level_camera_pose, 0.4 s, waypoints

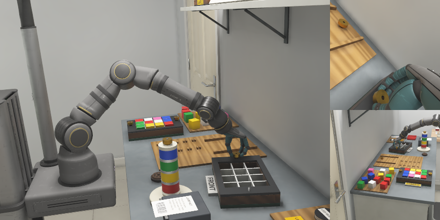R 224 517 1144, -1 100 1, 98 1 19, 20, tips 11 22 104, 18 54 105, 3 56 105. Base. Camera 1493, -2 28 96, 100 7 0
R556629536499600501598501519020t500500500i500500500m500500500 B500500500

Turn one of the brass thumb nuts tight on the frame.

R556629536500600500580500440004t503512497i499491497m500493498
